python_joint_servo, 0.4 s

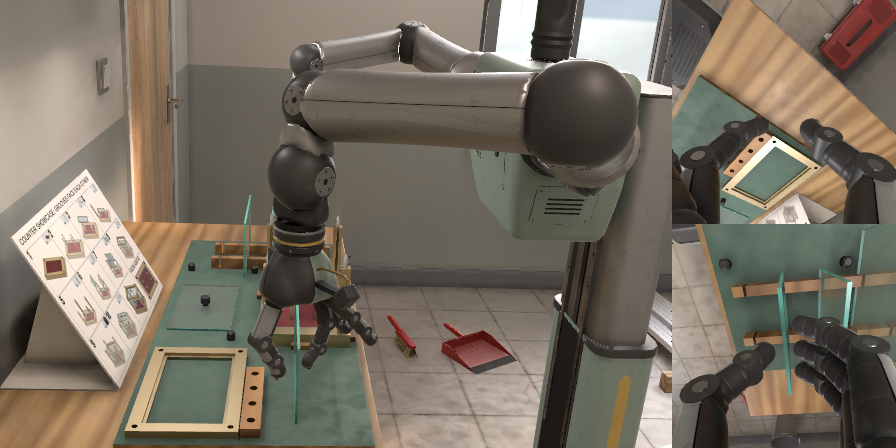R joints 131 72 -135 111 -81 9 126, 438 -439 180, -1 0 -100, 100 -1 -1, 14, tips 0 -17 145, 23 15 147, 0 15 147, -23 16 146. L joints 128 65 -127 114 -82 13 -11, 457 385 219, 0 -1 -100, 82 57 0, 26, tips 0 23 145, 23 -102 129, 0 -21 146, -23 -99 132. Torso joints 790. Base. Camera 476 1161 656, -7 -95 -32, -100 6 5
right.servo_j([2.280, 1.254, -2.353, 1.944, -1.408, 0.160, 2.205])
right.gripper.move(0.014)
right.move_thumb(0.000, -0.017, 0.145)
right.move_index(0.023, 0.015, 0.147)
right.move_middle(0.000, 0.015, 0.147)
right.move_ring(-0.023, 0.016, 0.146)
left.servo_j([2.241, 1.137, -2.212, 1.984, -1.438, 0.235, -0.190])
left.gripper.move(0.026)
left.move_thumb(0.000, 0.023, 0.145)
left.move_index(0.023, -0.102, 0.129)
left.move_middle(0.000, -0.021, 0.146)
left.move_ring(-0.023, -0.099, 0.132)
torso.move(0.790)
base.move(0.000, 0.000, 0.000)

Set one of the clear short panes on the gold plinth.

right.servo_j([2.178, 1.251, -2.366, 1.928, -1.313, 0.101, 2.192])
right.gripper.move(0.015)
right.move_thumb(0.000, -0.018, 0.146)
right.move_index(0.023, 0.016, 0.147)
right.move_middle(0.000, 0.016, 0.147)
right.move_ring(-0.023, 0.016, 0.147)
left.move_thumb(0.000, 0.022, 0.145)
left.move_middle(0.000, -0.022, 0.146)
left.move_ring(-0.023, -0.103, 0.128)
